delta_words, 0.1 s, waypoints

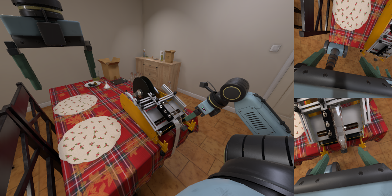R 233 328 403, -31 86 41, 80 0 60, 90. L -203 88 255, 0 100 0, 74 0 67, 110. Camera 550, 0 50 87, 100 0 0

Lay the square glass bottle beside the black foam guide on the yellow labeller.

done
